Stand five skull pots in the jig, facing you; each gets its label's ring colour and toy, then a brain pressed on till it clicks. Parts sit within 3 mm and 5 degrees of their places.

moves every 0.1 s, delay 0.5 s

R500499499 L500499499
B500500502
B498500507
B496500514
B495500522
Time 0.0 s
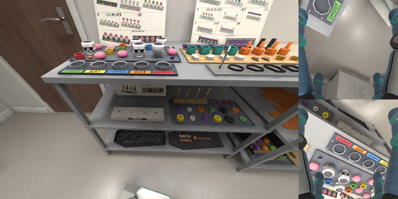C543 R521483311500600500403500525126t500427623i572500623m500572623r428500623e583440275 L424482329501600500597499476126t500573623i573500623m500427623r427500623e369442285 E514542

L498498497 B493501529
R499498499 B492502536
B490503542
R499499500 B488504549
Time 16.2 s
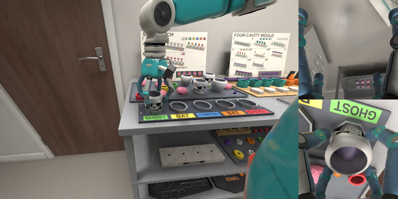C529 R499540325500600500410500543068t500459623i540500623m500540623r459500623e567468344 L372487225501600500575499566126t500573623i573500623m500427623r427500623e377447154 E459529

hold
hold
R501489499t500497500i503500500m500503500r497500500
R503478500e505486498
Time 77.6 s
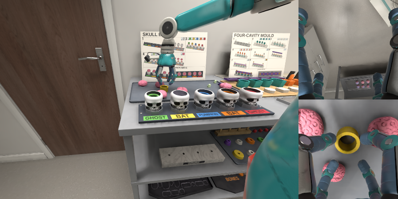C529 R515540370500600500568500574049t500469623i531500623m500531623r469500623e578467341 L372487225501600500575499566126t500573623i573500623m500427623r427500623e377447154 E459529

R500507499t500503500i496500500m500496500r503500500
Rt500504500r504500500
Ri496500500m500496500r504500500
Rt500501500
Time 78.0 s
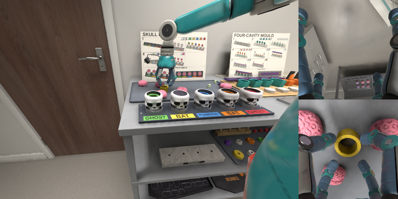C529 R515543370500600500568500574049t500469623i531500623m500531623r469500623e578468341 L372487225501600500575499566126t500573623i573500623m500427623r427500623e377447154 E459529

Rt500506498i491500497m500491497r509500497
Rt500502499i497500499m500497499r503500499
R500498499t500506498i490500497m500490497r510500497
R500492499t500510497i484500494m500484494r516500494
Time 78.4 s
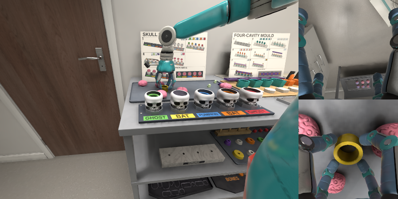C529 R515547370500600500568500574045t500471623i529500623m500529623r471500623e577470341 L372487225501600500575499566126t500573623i573500623m500427623r427500623e377447154 E459529

R501483498t500512496i482500493m500482493r518500493
R502469491500497500500m500484493
R504458481500492500500t500509496i485500494m500486494r515500494
R506459466501486500500t500507497i488500495m500488495r512500495e517475490
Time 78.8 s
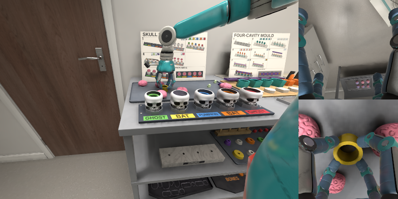C529 R515547370500600500568500574038t500474622i525500622m500525622r474500622e577470341 L372487225501600500575499566126t500573623i573500623m500427623r427500623e377447154 E459529

R508468453500482500500t500506498i490500496m500490496r510500496
R510481445500478500500m500491497r510500497
R511491443500477499500t500506498i490500497
R510497446499478499500r510500497
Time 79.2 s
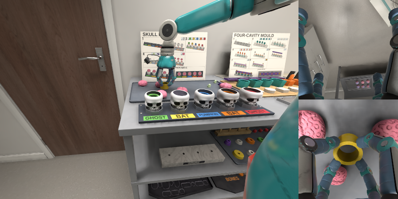C529 R515540368500600500566501575036t500475622i524500622m500524622r475500622e579466340 L372487225501600500575499566126t500573623i573500623m500427623r427500623e377447154 E459529

R509499452499480500500i491500497m500491497
R507503465499486500500t500505498m500492497r509500497
R504505479499492500500i492500497r508500497
R501503491m500493497
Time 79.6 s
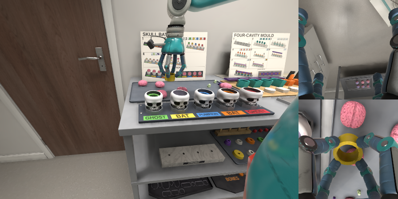C529 R518526350499600501544500590036t500475622i524500622m500524622r475500622e588457335 L372487225501600500575499566126t500573623i573500623m500427623r427500623e377447155 E459529

R500500497500499500500
hold
Ri491500497m500492498r509500497
R501499500i490500496m500491497r510500496
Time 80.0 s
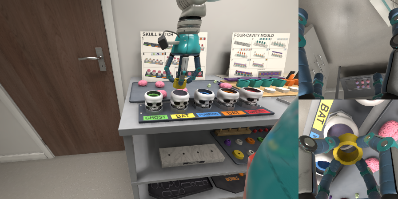C529 R522526330500600500518500598036t500475622i525500622m500524622r475500622e592456333 L372487225501600500575499566126t500573623i573500623m500427623r427500623e377447155 E459529

R500503499t500506498
R500507499
R500510499r509500497
R501511499
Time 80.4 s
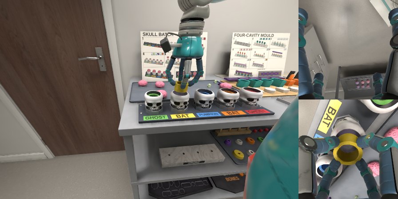C529 R522527327500600500514500599037t500475622i525500622m500525622r475500622e592456333 L372487225501600500575499566126t500573623i573500623m500427623r427500623e377447155 E459529

R501507499
R500503500t500504499i493500498m500493498r507500498
R500501500t500501499i498500499m500498499r502500499
Rt500499500i501500500m500501500r499500500
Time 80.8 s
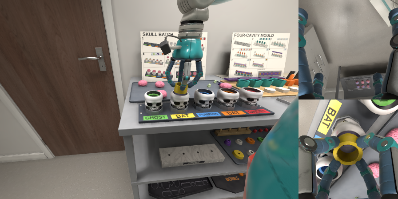C529 R522529327500600500514500599037t500475622i524500622m500525622r475500622e591457333 L372487225501600500575499566126t500573623i573500623m500427623r427500623e377447154 E459529

Rt500498500i502500500m500502500r498500500
Rt500497500i503500500m500503500r497500500
hold
Ri503500500m500503500r498500500
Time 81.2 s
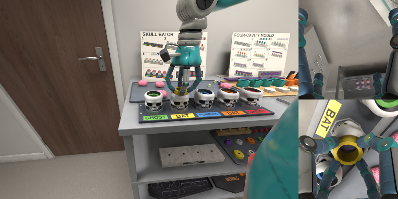C529 R522533327500600500515500599037t500475622i525500622m500525622r475500622e591458334 L372487225501600500575499566126t500573623i573500623m500427623r427500623e377447154 E459529

Rt500498500i503500500r498500500
Rt500498501m500502501
R501498500m500502501r498500501
R504492502
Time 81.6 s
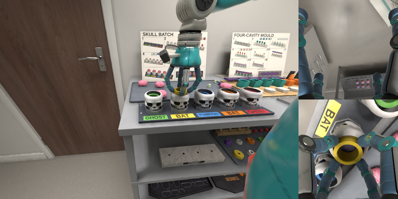C529 R522533327500600500515500599041t500472622i527500623m500527622r473500623e591458334 L372487225501600500575499566126t500573623i573500623m500427623r427500623e377447154 E459529

R509487507500501500500m500501500
R520490518500503500500
R532495531500505500500t500504500i497500501m500495500r505500500
R543498540500506500500t500512500i489500501m500488500r513500500
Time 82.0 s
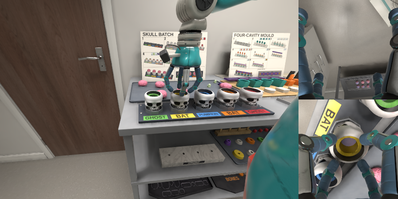C529 R522533327500600500515500599047t500470623i530500623m500530623r470500623e591458334 L372487225501600500575499566126t500573623i573500623m500427623r427500623e377447154 E459529

R549499545500506500500t500512500m500488500r513500500
R551499547500506500500t500504499i495500499m500496499r504500499
R550499547500507500500t500505498i491500497m500491497r509500497
R550499547500507500500t500503500i496500500m500496500r503500500
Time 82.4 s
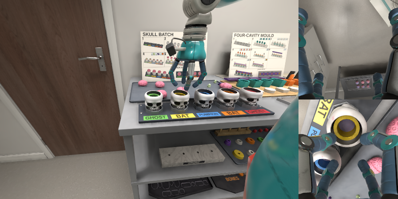C529 R528529333500600500518500598049t500469623i530500623m500531623r469500624e596455330 L372487225501600500575499566126t500573623i573500623m500427623r427500623e377447155 E459529

R551499548500507500500t500504499i493500498m500494498r507500498
R550499548500507500500t500508497i489500495m500489495r512500495
R550499547500507500500t500500501i500500501m500501501r499500501
R550500547501506499500t500502499i497500499m500497499r503500499
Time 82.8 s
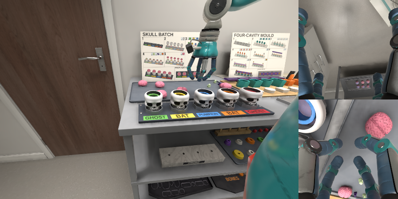C529 R549529353500600500527500596028t500479623i521500623m500521623r480500623e606450319 L372487225501600500575499566126t500573623i573500623m500427623r427500623e377447155 E459529

R549503547501506499500t500505498i492500497m500493497r507500497
R546512543500506500500t500498501i504500502m500504502r496500502
R541521539500506500500e478525525
R533523531501505499500e477525523
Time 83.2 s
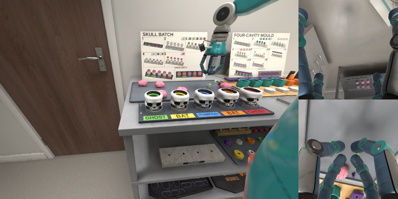C529 R572529374499600499537501593013t500486621i512500620m500512620r489500620e608450317 L372487225501600500575499566126t500573623i573500623m500427623r427500623e377447155 E459529

R522518522502503499500
R512512511r498500500
R505504504500501500500
hold
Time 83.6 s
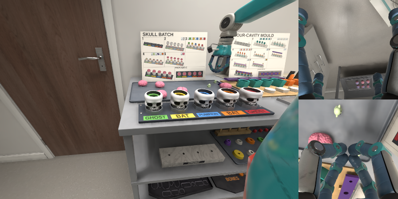C529 R592533393499600499546502589012t500487621i511500621m500512621r489500621e604457324 L372487225501600500575499566126t500573623i573500623m500427623r427500623e377447154 E459529

hold
R500502499
R501506499500499500500
R500511499
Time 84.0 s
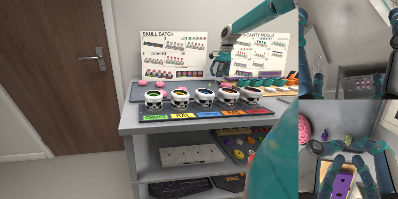C529 R601540401500600500549500587021t500483623i517500623m500517623r483500623e596466332 L372487225501600500575499566126t500573623i573500623m500427623r427500623e377447154 E459529

R500514499501498500500
R500513498
R500508498t500504500i495500500m500496500r504500500
R500503499t500505500m500495500r505500500
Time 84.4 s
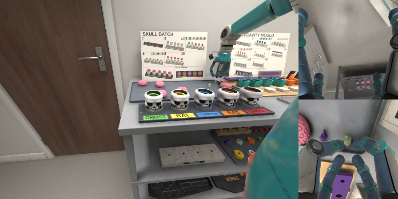C529 R601541401500600499549501587021t500483623i517500623m500517623r483500623e595467333 L372487225501600500575499566126t500573623i573500623m500427623r427500623e377447155 E459529

Ri494500500m500495500
Rt500505500i494500500m500495500r505500500
Rt500505500i494500500m500495500r505500500
Rt500503500i498500499m500494500r505500500
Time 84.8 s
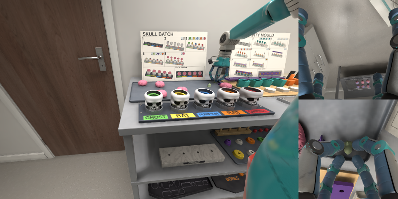C529 R601547401500600500547500588021t500483623i517500623m500517623r483500623e595469333 L372487225501600500575499566126t500573623i573500623m500427623r427500623e377447155 E459529

Rt500500499i497500498m500498499r502500499
R500498500m500498498
R500495499r501500498
R497492498t500501499i498500499
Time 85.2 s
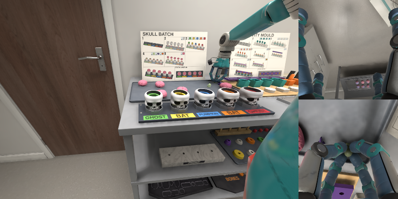C529 R601547401500600500547500588010t500489623i511500624m500512624r488500623e595470333 L372487225501600500575499566126t500573623i573500623m500427623r427500623e377447155 E459529

R492491496
R482494492500499500500
R475498489
R478502490
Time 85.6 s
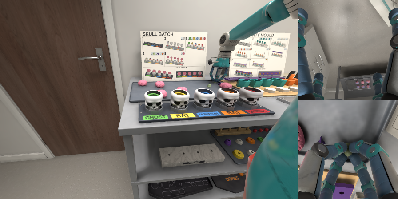C529 R600547401500600500547500588010t500488623i511500624m500512624r488500624e595469333 L372487225501600500575499566126t500573623i573500623m500427623r427500623e377447154 E459529

R484503493
R492504496
R498504498
hold
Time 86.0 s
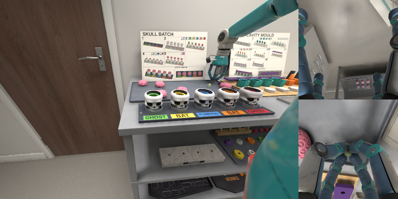C529 R595545399500600500547500588010t500488623i511500624m500512623r488500623e597466331 L372487225501600500575499566126t500573623i573500623m500427623r427500623e377447155 E459529

hold
R500500500i499500500m500499500r501500500
Rt500499500i501500500m500501500r499500500
Rt500497500i502500500m500502500r498500500
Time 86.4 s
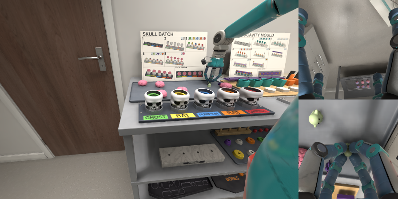C529 R589547396500600500547500588010t500488623i511500624m500512623r488500623e598464330 L372487225501600500575499566126t500573623i573500623m500427623r427500623e377447155 E459529

Rt500496500i504500500m500504500r496500500
Rt500496500i505500500m500505500r495500500
Ri505500500r497500500
Rr498500500
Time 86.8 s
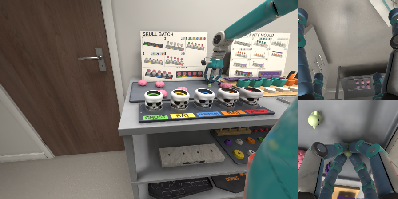C529 R589547396500600500547500588011t500488623i511500624m500512624r488500623e598464331 L372487225501600500575499566126t500573623i573500623m500427623r427500623e377447155 E459529

Rt500499500
hold
R501498499
R501493499
